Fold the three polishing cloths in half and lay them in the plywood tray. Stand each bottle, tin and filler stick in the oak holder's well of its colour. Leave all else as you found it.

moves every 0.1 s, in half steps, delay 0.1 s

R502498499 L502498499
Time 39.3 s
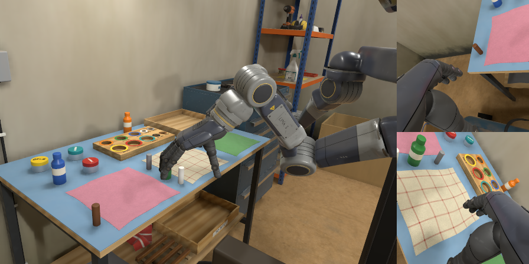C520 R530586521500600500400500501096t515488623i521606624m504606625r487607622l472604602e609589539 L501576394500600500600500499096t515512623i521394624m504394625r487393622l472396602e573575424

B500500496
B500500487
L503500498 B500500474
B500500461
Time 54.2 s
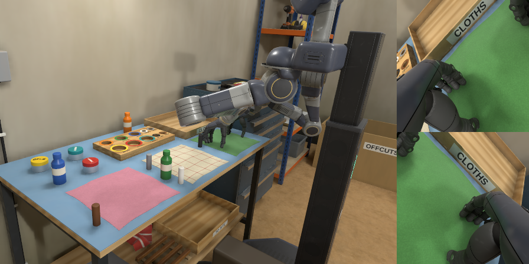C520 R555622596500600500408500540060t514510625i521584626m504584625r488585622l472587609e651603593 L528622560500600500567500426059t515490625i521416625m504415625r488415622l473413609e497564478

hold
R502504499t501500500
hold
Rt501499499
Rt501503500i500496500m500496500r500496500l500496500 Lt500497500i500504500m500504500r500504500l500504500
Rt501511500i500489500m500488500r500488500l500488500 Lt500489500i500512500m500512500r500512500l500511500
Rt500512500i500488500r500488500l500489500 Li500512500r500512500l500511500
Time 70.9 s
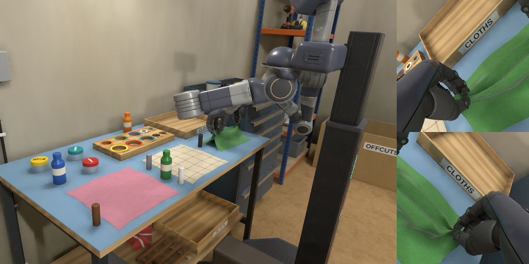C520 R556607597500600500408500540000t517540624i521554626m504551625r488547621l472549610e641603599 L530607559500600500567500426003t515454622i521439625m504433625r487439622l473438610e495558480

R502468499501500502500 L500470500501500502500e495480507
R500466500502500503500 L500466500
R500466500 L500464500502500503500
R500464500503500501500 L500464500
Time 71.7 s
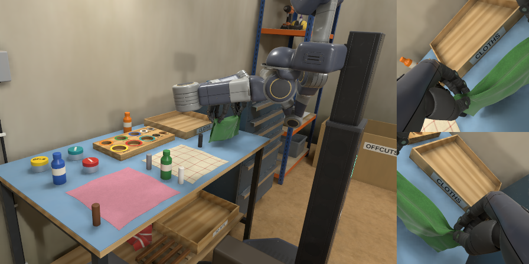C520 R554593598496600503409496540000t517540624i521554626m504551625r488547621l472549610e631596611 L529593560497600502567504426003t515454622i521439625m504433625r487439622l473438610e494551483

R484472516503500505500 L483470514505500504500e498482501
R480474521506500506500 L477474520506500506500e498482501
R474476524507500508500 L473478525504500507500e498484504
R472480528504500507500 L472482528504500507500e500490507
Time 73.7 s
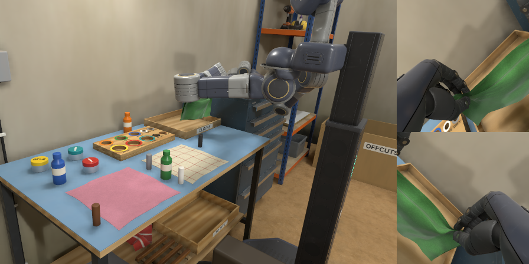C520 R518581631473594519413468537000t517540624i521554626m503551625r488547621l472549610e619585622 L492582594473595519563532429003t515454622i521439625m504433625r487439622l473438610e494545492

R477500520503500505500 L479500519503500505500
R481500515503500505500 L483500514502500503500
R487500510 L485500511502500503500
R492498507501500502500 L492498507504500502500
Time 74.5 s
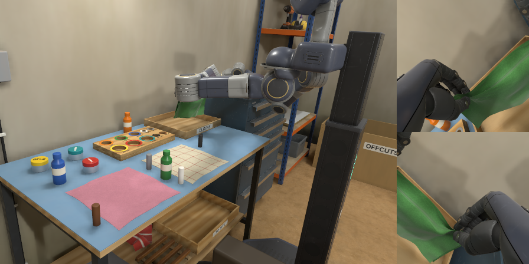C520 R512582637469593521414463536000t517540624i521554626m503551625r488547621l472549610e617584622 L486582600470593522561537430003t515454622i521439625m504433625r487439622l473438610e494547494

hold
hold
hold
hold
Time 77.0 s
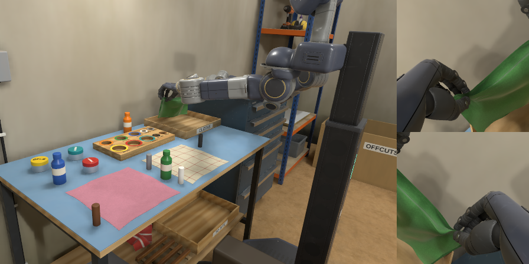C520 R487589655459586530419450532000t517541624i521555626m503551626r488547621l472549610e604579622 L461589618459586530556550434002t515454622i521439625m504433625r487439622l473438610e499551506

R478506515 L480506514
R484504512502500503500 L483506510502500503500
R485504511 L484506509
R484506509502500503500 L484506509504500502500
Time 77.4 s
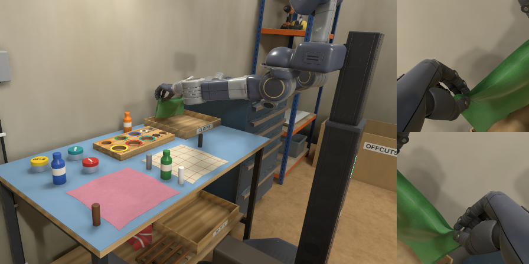C520 R482590659457585531421448532000t517541624i521555626m503551626r488547621l472549610e601578621 L456591621456585530555552434002t515454622i521439625m504433625r487439622l473438610e500553509

R484506509 L485504511
R487506510 L484506509501500502500
R486506508503500501500 L486506508501500502500
R485506511 L486508508e510498522
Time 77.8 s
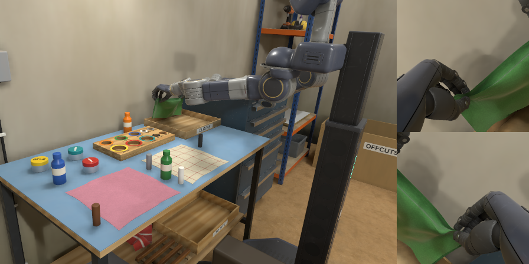C520 R479592662456584532421447531000t517541624i521555626m503551626r488547621l472549610e598576621 L452592624455584532554553435002t515454622i521439625m504433625r487439622l473438610e502554513

R485508511501500502500 L484508509501500502500e512498525
R486508508502500503500 L486506508502500503500e512500521
R493510504 L493510504e511506515
R497512499500500500500 L498514501
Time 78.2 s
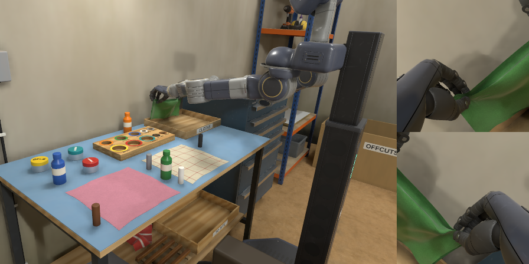C520 R476595664455583533422445530000t517541624i521555626m503551626r488547621l472549610e595575620 L449595626454583532554555436002t515454622i521439625m504433625r487439622l473438610e504554516

R502514496 L502514496499500498500
R506514494 L506514494
R508514493499500498500 L508514493
R509514492 L509514492
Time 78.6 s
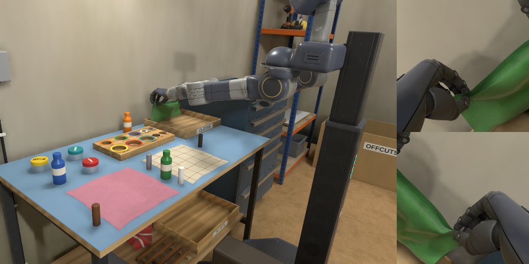C520 R476598663455583532422446531000t517541624i521555626m503551626r488547621l472549610e596576619 L450598626455583532554554435002t515454622i521439625m504433625r487439622l473438610e505556516

R511514491499500498500 L510514490499500498500
R511514491 L510514490
R511514491499500498500 L511512491499500498500
R513514490 L513514490498500497500
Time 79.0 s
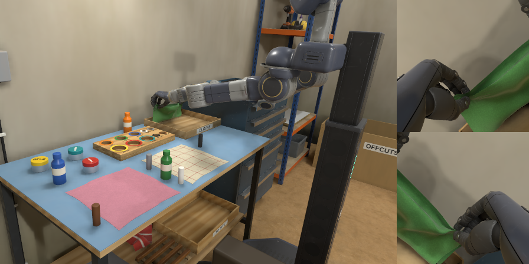C520 R478602662456584532421447531000t517541624i521555626m503551626r488547621l472549610e597579619 L452602624456584531555553435002t515454622i521439625m504433625r487439622l473438610e504558515

R514512488499500498500 L514514488
R514514488498500497500 L515514487499500498500
R515514489 L514514488499500498500
R515514489499500498500 L515514489499500498500
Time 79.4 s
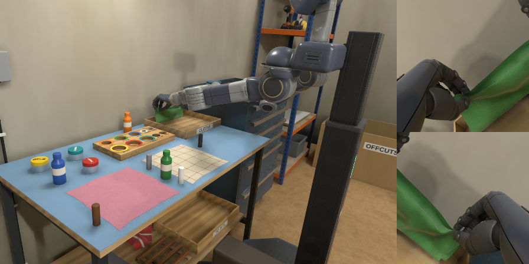C520 R481605660458585531420449531000t517541624i521555626m503551626r488547621l472549610e600582618 L455605622458585530555551434002t515454622i521439625m504433625r487439622l473438610e504560512

R515516489 L515514489499500498500
R516516491498500497500 L515514489499500498500
R518518492 L513514490498500497500
R519516494497502499500e512508500 L517512493e498500497
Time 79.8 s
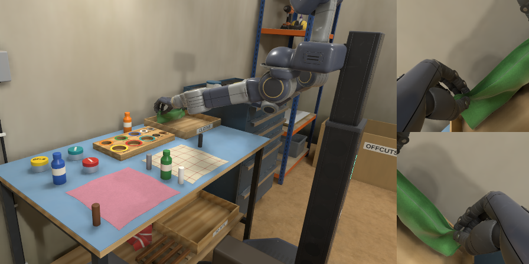C520 R483608657459586530419450531000t517541624i521555626m503551626r488547621l472549610e602584617 L457609619459586530557549434002t515454622i521439625m504433625r487439622l473438610e504562510

R522518494496502498500e512508500 L519512494497500499500
R522516499 L520510495497500499500
R524516498496500498500 L519510494
R524516498 L521510493496500498500
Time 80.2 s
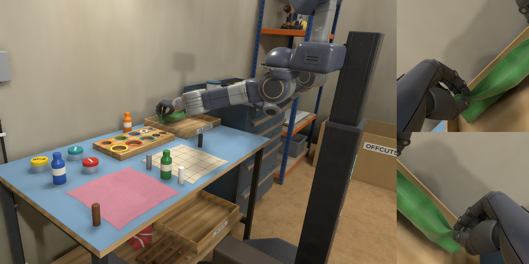C520 R486611654461587529418452532000t517541624i521555626m503551626r488547621l472549610e605587616 L461611617460587529557548434002t515454622i521439625m504433625r487439622l473438610e503563508

R525514500497502499500 L521510493
R525514500496502498500 L522510494
R524512498 L519510494499500498500
R524512498497500499500 L517508490498500497500
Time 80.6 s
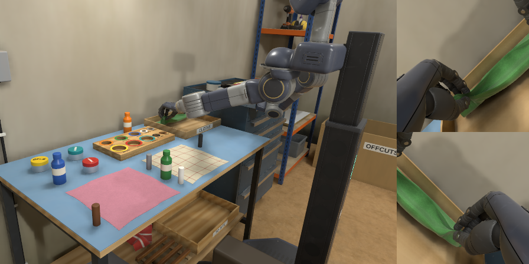C520 R490614652462588528418454533000t517541624i521555626m503551626r488547621l472549610e609590614 L464614615462588528558546433002t515454622i521439625m504433625r487439622l473438610e503565506

R522512494497500499500 L520508491
R521510497498502497500 L520510491497500499500
R521510493 L520510491497500499500
R518508492499500498500 L517508490499500498500
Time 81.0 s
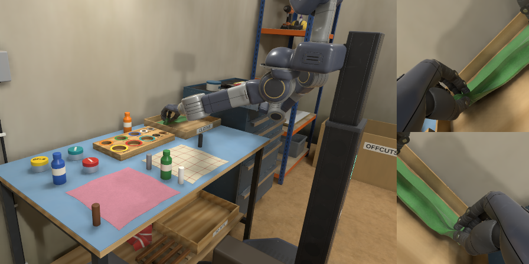C520 R494616650463589527417456534000t517541624i521555626m503551626r488547621l472549610e612592613 L468616613463589526558544432002t515454622i521439625m504433625r487439622l473438610e503566503

R516508491499500498500 L516508491499500498500
R513508490499500498500 L514508492e500498500
R508504491 L509504492499500498500
R505502493 L503500494
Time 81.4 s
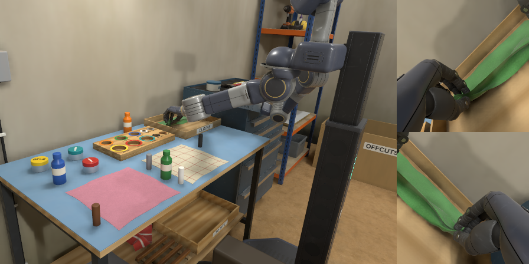C520 R497618649464590526417457535000t517541624i521555626m503551626r488547621l472549610e614594611 L471618611464590526559543432002t515454622i521439625m504433625r487439622l473438610e502567502

hold
hold
L502500499
hold
Rt503536480
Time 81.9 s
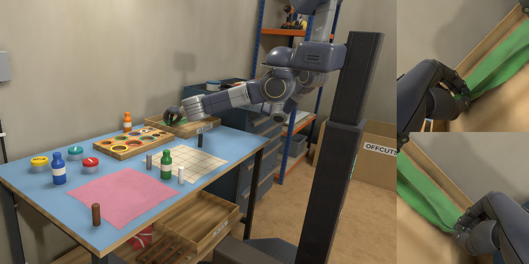C520 R497619648464590526417457535000t517541624i521555626m503551626r488547621l472549610e614594611 L471619611464590526559543432002t515454622i521439625m504433625r487439622l473438610e502567502

Rt502525487i498483492m501495496r499505501l499505500 Lt501501500i500502499r500498500l500498500
Rt499504497i499500498m501507499r499515501l499513501 Lt500512501i500497500r500495500l500495500
Rt499488501i501514500m501512500r499517500l500517500 Lt500519502i500494501r500494500l500493500
Rt499484501i502513499m500514500r501511499 Lt500517502m500499501r500495500
Rt499484502m500512500r501508500 Lt500510501
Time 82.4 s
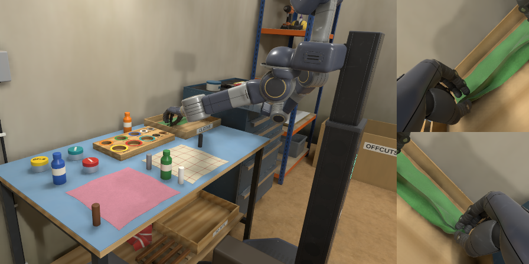C520 R497619648464590526417457535011t516536623i521562626m504561625r486562622l472564610e614594611 L471619611464590526559543432018t515467624i521435625m504433625r487434622l473432610e502567502

Rt500493500i500503499m500505500r501505500l500505499
Rt500499500
Ri500499500l500502500
Rm500499500
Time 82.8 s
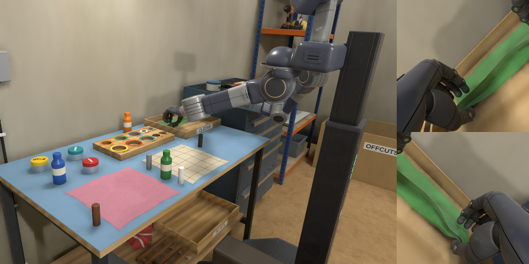C520 R497618648464590526417457535027t515526624i521568625m504568625r488568622l472570609e614594611 L471619611464590526559543432026t515474624i521433626m504432626r487432622l473431610e502567502

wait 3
R504498495 L504498495
R508498493 L508498493
R513498490 L513498490
R515496489 L516498488
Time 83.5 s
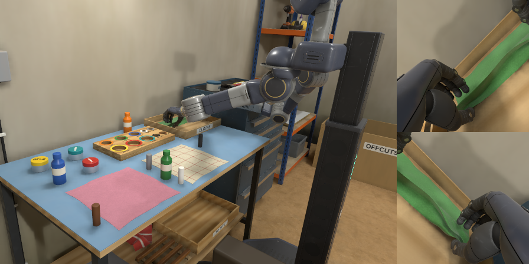C520 R498618648464590526417457535027t515526624i521567625m504567625r488568622l472570609e615595610 L472618610464590526559543432026t515474624i521433626m504432626r487432622l473431610e502567501

R515498487 L516498488
R515500487 L515498489
R516498488499500498500 L516500488
R516498488 L516500488
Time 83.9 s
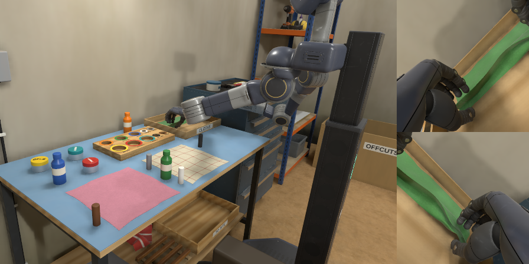C520 R501618645464590526417457535027t515526624i521567625m504567625r488568622l472570609e618597608 L475618608464590526559543432026t515474624i521433626m504432626r487432622l473431610e502569498

R515498489 L516498488
R515496489 L514496488
R514490488499498498500e510500506 L515490489499500498500
R514484488496498498500e507494512 L515484489498500497500e492486498
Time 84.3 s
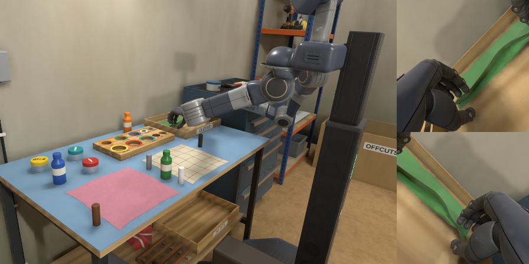C520 R504618643465590526416458535027t515526624i521567625m504567625r488568622l472570609e620598607 L478618605465590525559543432026t515474624i521433626m504432626r487432622l473431610e502570496

R513474490495500496500 L513474490495500496500
R513466490495500491500 L513466490493500492500
R516456491494500490500 L514456488494500490500
R516450488492500491500 L515452487494500490500
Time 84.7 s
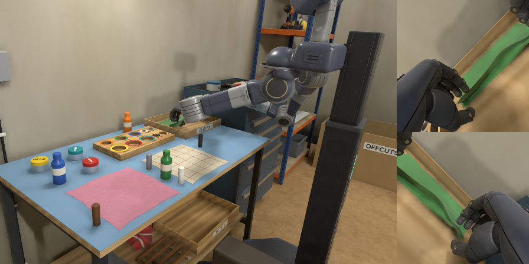C520 R507612641469593522414463536026t515526624i521567625m504567625r488568622l472570609e620596611 L481612603469592522561537430026t515474624i521433626m504432626r487432622l473431610e499564495

R517450486492500491500 L518450487492500491500e488464502
R517450486494500490500 L518448487492500491500e489462504
R518448487493500488500 L518448487491500489500e490464503
R517448486491500489500 L518450487493500488500e491466500
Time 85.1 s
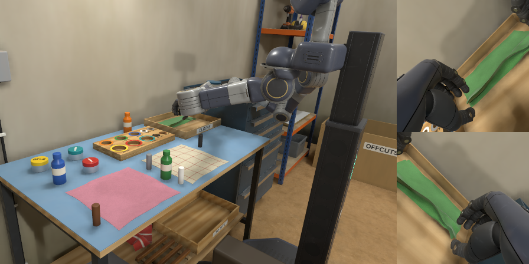C520 R511601638476596517412471537026t515526624i521567625m504567625r488568622l472570609e618590616 L485601601476596517564529429026t515474624i521433626m504432626r487432622l473431610e497556495

R515452487492500491500 L518454487494500490500
R515458489495500491500 L515458489493500492500
R513464490496500493500 L511464491494500494500
R509472492496500493500 L509472492496500493500
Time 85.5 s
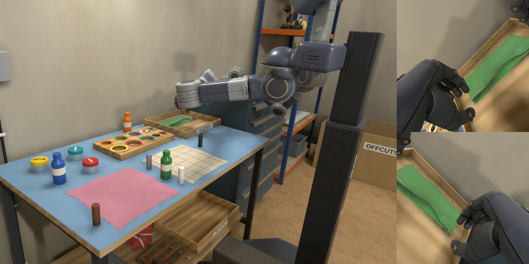C520 R515591635483598512410480539026t515526624i521567625m504567625r488568622l472570609e615585621 L489592598483598512566520427026t515474624i521433626m504432626r487432622l473431610e495551496

R506482494 L508482493
R505488497499500498500 L504488495499500498500
hold
hold
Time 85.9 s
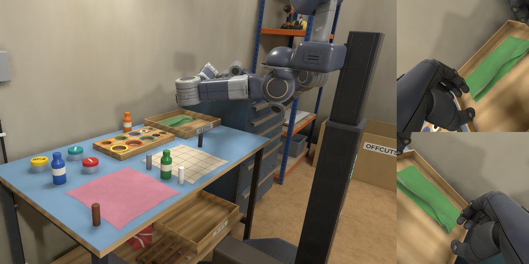C520 R516588635486598510409483539026t515526624i521567625m504567625r488568622l472570609e614583622 L490588597486598510566517427026t515474624i521433626m504432626r487432622l473431610e495549496

hold
R500498493t500496500i500504500m500504500r500504500l500504500 L500498493t500504500i500496500m500496500r500496500l500495500
R498498485499500498500 L501498486
R499500473 L500500475499500498500
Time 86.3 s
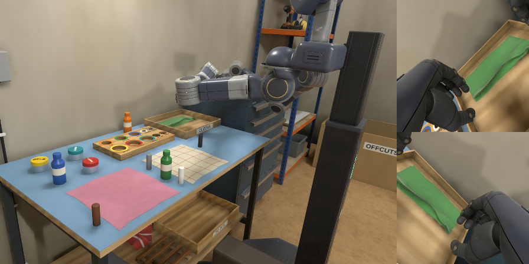C520 R516588633487599510409484539032t515523624i521570625m504570625r488571622l472573609e613583622 L490588596486598510566517427032t515476624i521430626m504429626r487429622l473427610e495550495

R500498463e493498500 L498500464e495496471
R498498453499500498500 L498498453
R497498442 L497498442497502499500
R497500430499498498500 L496502433496502498500
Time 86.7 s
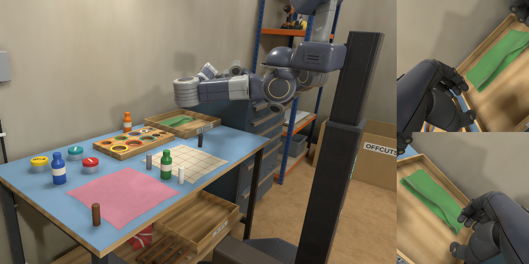C520 R515588623487599509409485539034t515522624i521571625m504571625r488572622l472574609e611583621 L489588586487599509566516426034t515477624i521429626m504428626r487428622l473426610e494550485

R496500424498498497500 L497500426498500497500
R497500421 L496500424498500497500e502500427
R497500421498500497500 L496500424
R498500423496500498500e466494489 L496500424496502498500
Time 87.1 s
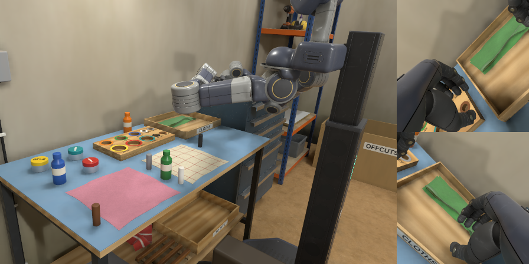C520 R514588606490599508409487539034t515522624i521571625m504571625r488572622l472574609e604584618 L488588570489599508566514426034t515477624i521429626m504428626r487428622l473426610e494551469

R496500424 L497500426
R496500424498498497500 L497500426498500497500
R498500423 L499500425498500497500e525500426
R498498423498500497500 L496500424498502497500e531496425
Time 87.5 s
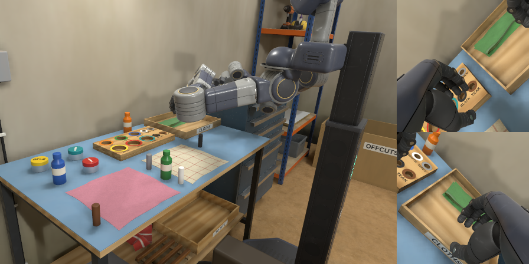C520 R513588589491599506408490538034t515522624i521571625m504571625r488572622l472574609e596583614 L487589553491599507566511425034t515477624i521429626m504428626r487428622l473426610e499552452

R498498423 L496500424496502498500
R498500423499498498500 L497498426496500498500
R496500424496498498500 L498500428498500497500
R497500426e455486470 L498500428498500497500e549498433
